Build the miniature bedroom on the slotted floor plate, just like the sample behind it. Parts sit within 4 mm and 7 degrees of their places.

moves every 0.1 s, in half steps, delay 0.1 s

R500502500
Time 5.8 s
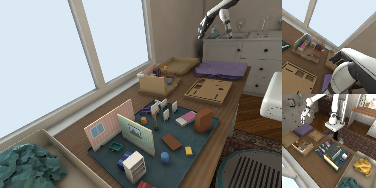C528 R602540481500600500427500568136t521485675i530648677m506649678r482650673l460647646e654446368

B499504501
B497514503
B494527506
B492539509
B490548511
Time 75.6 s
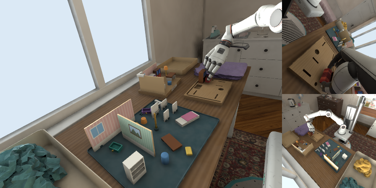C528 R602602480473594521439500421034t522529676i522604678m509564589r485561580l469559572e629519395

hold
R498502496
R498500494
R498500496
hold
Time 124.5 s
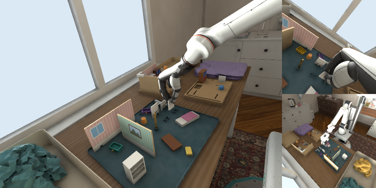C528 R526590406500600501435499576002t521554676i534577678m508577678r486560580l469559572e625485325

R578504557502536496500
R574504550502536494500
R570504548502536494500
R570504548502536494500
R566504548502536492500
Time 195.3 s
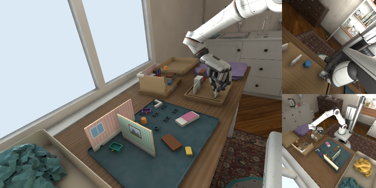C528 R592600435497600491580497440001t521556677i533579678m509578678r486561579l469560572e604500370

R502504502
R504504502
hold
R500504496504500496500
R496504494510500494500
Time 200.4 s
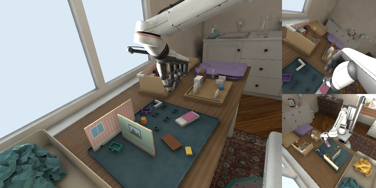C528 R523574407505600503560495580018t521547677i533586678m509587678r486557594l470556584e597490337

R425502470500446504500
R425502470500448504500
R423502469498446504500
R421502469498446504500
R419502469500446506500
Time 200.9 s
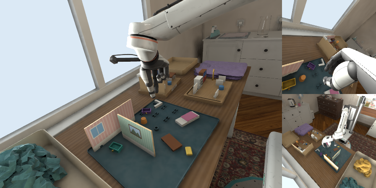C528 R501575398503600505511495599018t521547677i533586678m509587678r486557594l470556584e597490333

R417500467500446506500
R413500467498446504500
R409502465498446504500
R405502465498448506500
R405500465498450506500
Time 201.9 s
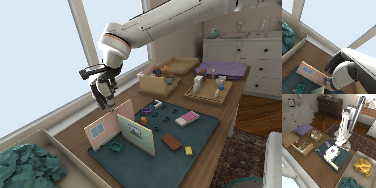C528 R453575379498600504428496570018t521547677i533586678m509587678r486558594l470556584e582497335

hold
hold
hold
hold
hold
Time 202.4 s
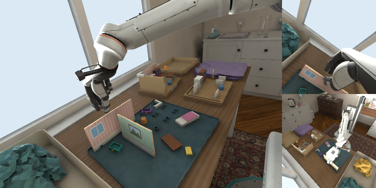C528 R450575378497600503426495567018t521547677i533586678m509587678r486557594l470556584e580498335

R504502502
hold
R504500502
hold
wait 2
R504518500
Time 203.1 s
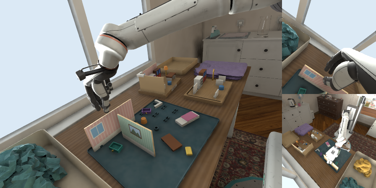C528 R450575378497600503426495567018t521547677i533586678m509587678r486557594l470556584e580497335

R504534500500500502500
R504544500
R504540500
R504536500
R502526500
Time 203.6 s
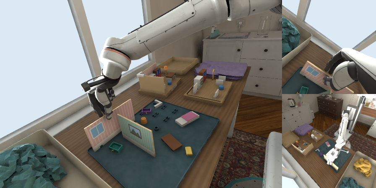C528 R450584378496600503426495567018t521547677i533586678m509587678r486558594l470556584e579498336

hold
R502504500
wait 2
Rt500506500i500495500m500494500
hold
Rt500506500i500495500m500494500
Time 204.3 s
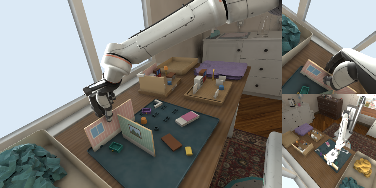C528 R450586378496600503426495567012t521550677i534584678m509583678r486557594l470556584e578499336

Rt500506500i500495500m500494500
Rt500505500i500495500m500494500
Rt500501499i500495500m500499499
Rt500506498i500498499m499497498
Rt501513496i499496498m499494497r500500497l500500497
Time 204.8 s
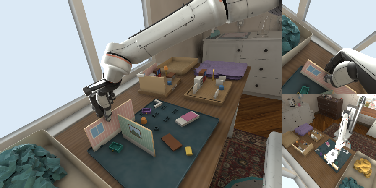C528 R450586378496600503426495567004t521553677i534578679m509578678r486557594l470556584e579499336

Rt502519494i498494497m499491496r500500496
Rt502520493i498492497m499490496r500500496l501501496
Rr500500496l501501496
Rr500500496
Rt502518494r499500496l500501497
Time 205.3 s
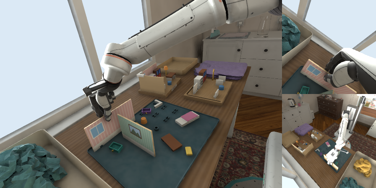C528 R450586378496600503426495567001t521556677i534578678m509578678r486557588l470557579e578499336

Rr499501496l500501497
hold
R504488500r500501496l500501497
R506466502
R514442508r500501497l500501497
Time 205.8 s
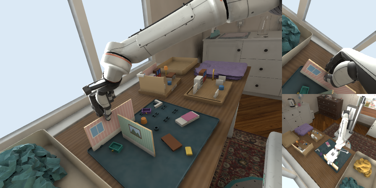C528 R451585378496600503426495567001t521556677i534578678m509578679r486558582l469558574e579498336

R527424521
R541416531r500502499l500501499
R551412538500498500500
R555410540i498492497r499502499
R557412542
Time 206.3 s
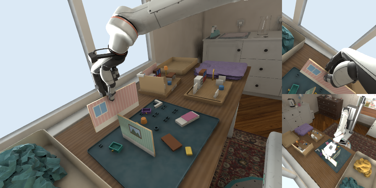C528 R460563385495600504426494566001t521556677i534578678m509577679r486560580l469560572e588493336

R559418544
R566426548
R574442556500498498500
R582460563
R586480565
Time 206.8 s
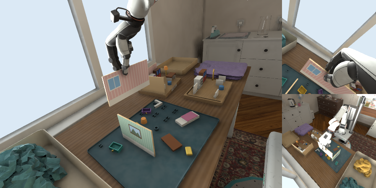C528 R477544399496600503425494566001t521556677i533578678m508577679r485561579l469560572e601489336

R588494567500498500500
R590500569
R588500567
R588500567500500498500
R588500567500498498500
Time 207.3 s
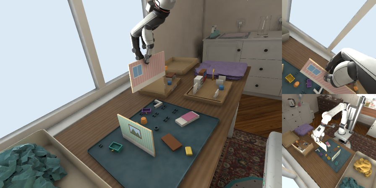C528 R501542418495600503424494565001t521556677i533578678m508577679r485561579l469560572e613486334

R590502567
R590500567
R588500565
R588502565502498498500
R590504567
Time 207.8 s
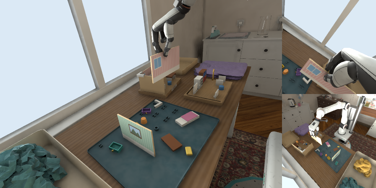C528 R525542436495600503423495564001t521556677i533578678m508577679r485561579l469560572e618486334

R586506567
R584516565500500498500
R580532561500498498500t501518494
R576554556
R566572550
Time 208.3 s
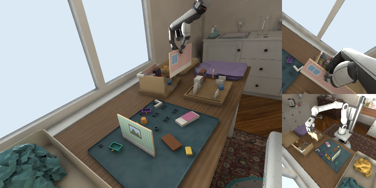C528 R547547454496600503422495562001t521556677i533578678m508577679r485561579l469560572e618486340

R559584542
R553586538
R549586536
R545580533502498500500
R539568527
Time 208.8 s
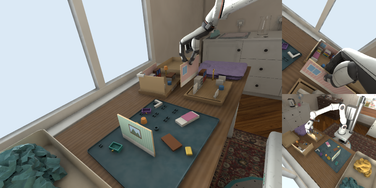C528 R562570467496600502421495562001t521556677i533578678m508577679r485561579l469560572e619489349

R531552521
R520534513
R508514504
hold
R500498496
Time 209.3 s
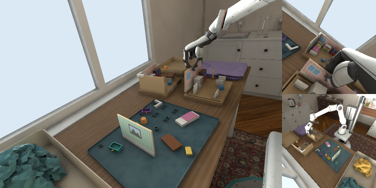C528 R568580471496600503421495561001t521556677i533578678m508577679r485561579l469560572e619491356

hold
hold
hold
R498500496
hold
hold
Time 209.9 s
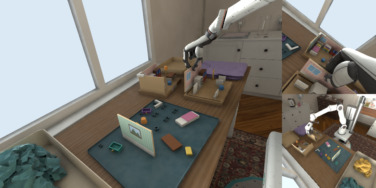C528 R568580471496600503421495561001t521556677i533578678m508577679r485561579l469560572e619490355

R500500498
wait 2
R502500494502498498500
R506502492504498498500
R506502490504498498500
R508502490506498496500
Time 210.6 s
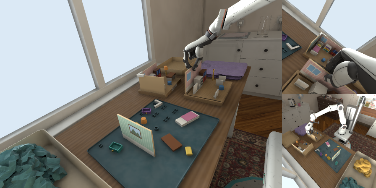C528 R568580470497600504421495560001t521556677i533578678m508577679r485561579l469560572e619490354

R506500490506498496500
R506500492504498498500
hold
hold
R500500498
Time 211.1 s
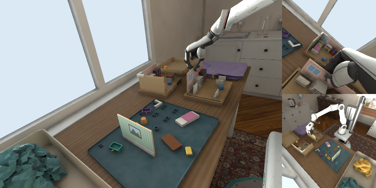C528 R570580469499600508419494559001t521556677i533578678m508577679r485561579l469560572e620489351

hold
hold
R500502498t500518494i498491497
R498504500
R498504500
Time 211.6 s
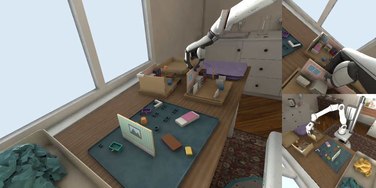C528 R570580469499600508419494559001t521555677i533578678m508577679r485561579l469560572e620489351

R498504500
R500504498
R500506498
R498506498
R498506496
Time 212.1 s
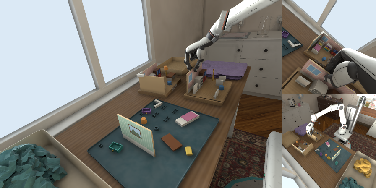C528 R569581469499600508419494559001t521555677i533577678m508577679r485561579l469560572e619489352

R498504494
R498504492
hold
R502506500500498500500
R504508502498498502500
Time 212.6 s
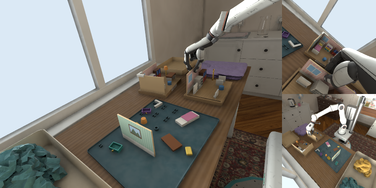C528 R569582468498600508419494559001t520555677i533577678m508577679r485561579l469560572e619489351

R506508504498500502500
hold
R504510502
R504510502500500500500
hold
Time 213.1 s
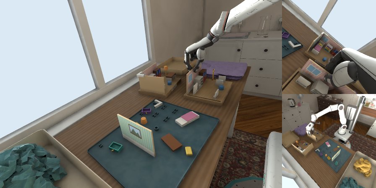C528 R569582469497600507419493558000t520556677i533577678m508577679r485561579l469560572e619489353

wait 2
R502506500
R502502500
R502498500
R502494500
R502492498502502498500
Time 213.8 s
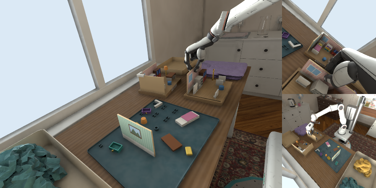C528 R569581469497600507419494559001t520555677i533577678m508577679r485561579l469560572e620490353

R502492496506504498500
R500494496
hold
hold
hold
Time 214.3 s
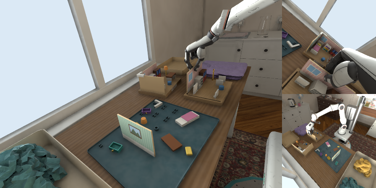C528 R570580469498600509420493560001t520555677i533577678m508577679r485561579l469560572e620489351

R500502498
R500504498502500498500
R500504500
R498504500
R498506500
R500506498
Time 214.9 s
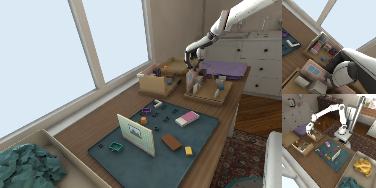C528 R569580469499599510420493560001t520555677i533577678m508577679r485561579l469560572e620489351

R500504496
R500504494
R498504492
R498502494
R500500498500500502500
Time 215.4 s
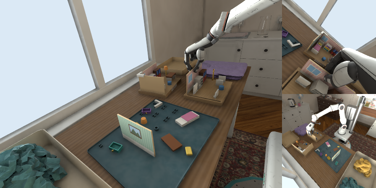C528 R569582468499599510420493560001t520555677i533577678m508577679r485561579l469560572e619489350

R502502500498500502500
R504506502498500502500
R504506504498500502500
hold
R502500500
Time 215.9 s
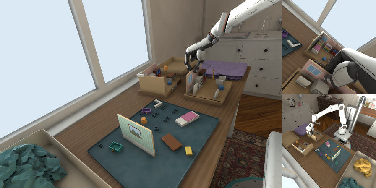C528 R569583469497600509420493560001t520555677i533577678m508577679r485561579l469560572e620489352

hold
R502502500
hold
hold
R500506498
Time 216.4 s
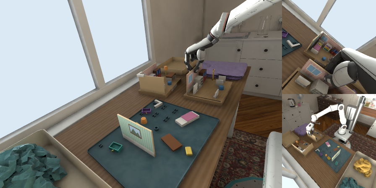C528 R569583469497600508420493560001t520555677i533577678m508577679r485561579l469560572e620489352

R500514498
R500516498
R500512498
R502506498
hold
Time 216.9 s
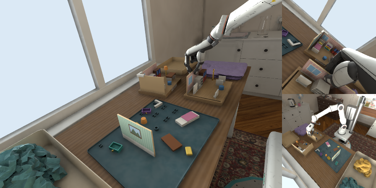C528 R569586469497600508420493560001t520555677i533577678m508577679r485561579l469560572e619490353

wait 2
R500502498t501509497i499495498m500495497
Rt499500500i500499500m500499500
Rt500499500i500501500m500501500
Rt500499500i500502500m500502500
Rt500499500i500503500m500503500
Rt500498500i500503500m500503500
Rt500495500i500505500m500505500r500498505l501497503
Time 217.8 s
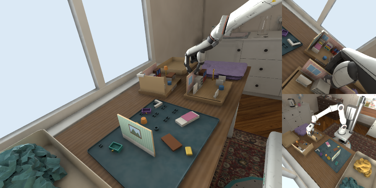C528 R570586469497600508420493560007t520553677i533580678m509580679r485561579l469560572e619490353

Rt501496499i500503500m500504499l500498504
Rm500502499r501496506l501497508
Rr500499508l501499505
Rr500499506
Ri501500500r500501505l501500502
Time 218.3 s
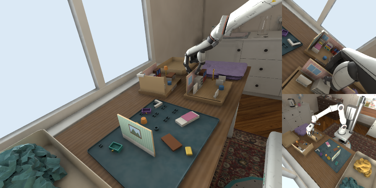C528 R570586469497600508420493560014t521548676i533584678m509584678r486557589l469556580e619490353

R500492498r500500503l500500502
R500480498l500500502
R500466498l500500502
R500456498r500500501l501500502
R500456500
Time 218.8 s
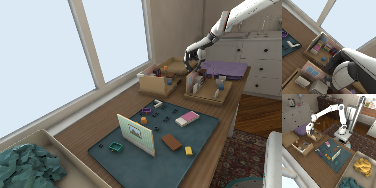C528 R570580469497600509420493560014t521549676i534584678m509584678r486557593l469556583e620489352

R500464500l501499501
R502478498
hold
hold
R500502500
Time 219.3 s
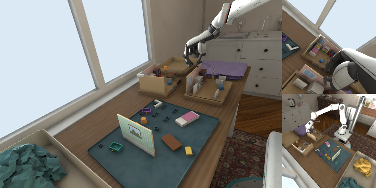C528 R570573469497600509420493560014t521549676i534584678m509584678r486557594l470555584e620488349

hold
B501502500
B503510500
B507521500
R496500494500500500500 B510532500
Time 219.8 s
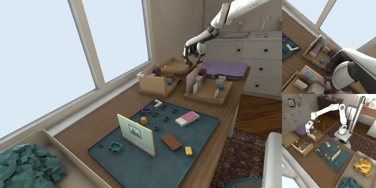C528 R568573468497600508420493560014t521549676i534584678m509584678r486557594l470555584e619489349

B514541500
B516548500
B518555500
B519560500
B520562500
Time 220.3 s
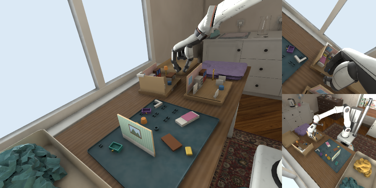C528 R545573453497600508420493560014t521549676i534584678m509584678r486557594l470555584e599489335

B520562500
B520561500
B519557499
R502502500 B517550500
B514544500
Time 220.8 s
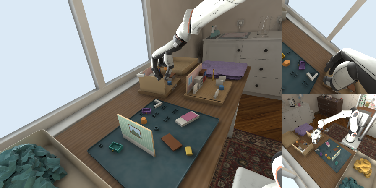C528 R517573433497600508420493560014t521548676i534584678m509584678r486557594l470555584e570489315

B511535500
B508525500
B505514500
hold
hold
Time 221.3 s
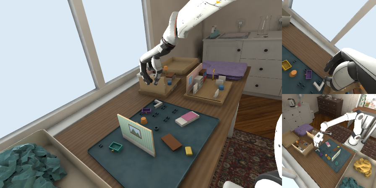C528 R504573424498600508420493560014t521548676i534584678m509584678r486557594l470555584e555488305

B500500500
Rt500496502i500507502m500497498
Rt499479504i498526504m499484484
Rt500457503i494546502m499475457
Rt500447498i489551497m500482444
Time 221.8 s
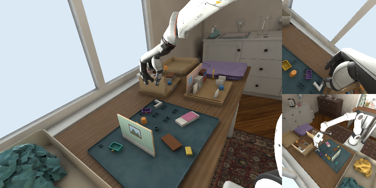C528 R504573425497600508420493560032t520534680i533603682m508571665r486557594l470555584e555489305

Rt501459495i491536494m501498452
Ri494517495m501503474
hold
hold
Rm500500499
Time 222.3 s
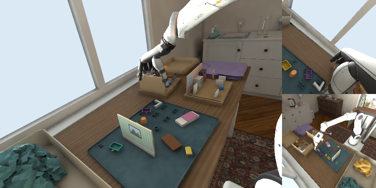C528 R504573425497600508420493560099t521485675i522648676m508562606r486557594l470555584e555489305

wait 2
R490496486500512500500t500508501i500490502
R481490471498522500500t500513501i500484502
R473486461498530500500t500516501i500483501
R471486459498536500500t500513500i500487500
R473486461498538502500t500513500i500487500
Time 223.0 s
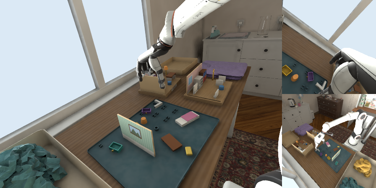C528 R501571420498600507430494571078t522498676i522632678m508562606r486557594l470555584e555487298

R475488465498538502500t500514500i500486500
R475490467498536502500t500513500i500487500
R475490467498536502500t500511500i500495500
R477492469498538502500t500509500i500495500
R477494469496538502500t500502500i500496500
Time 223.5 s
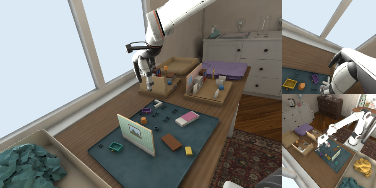C528 R494568410498600506460494591048t521519676i522613678m508562606r486557594l470555584e556485287

R475496467496540502500t500502500
R475496465498544502500t500502500i500498500m500500499r500500499
R473496461498550502500t500501500m501500500r499500500
R473498461498554502500t500503500i500497500r500500499
R471500461498556504500t500501500i499500500r500500501
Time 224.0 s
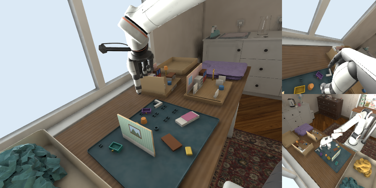C528 R487566401497600505500495600041t522524677i522609678m509562605r486557594l470555584e557485284

R471504459498554504500m499500500r501500500
R471504459498556502500r500501500
R471504459498556502500r499500500
R471506459498556504500
R473508459498554504500
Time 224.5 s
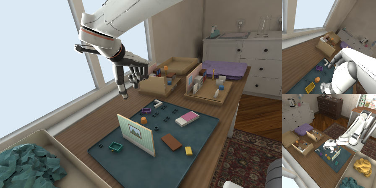C528 R479565390495600508551495586039t522525677i521609678m508562606r486557594l470555584e549486290

R471508459498554504500
R471510459498556502500r501500500
R471514459500556502500
R471520459500554502500
R471522459500554502500
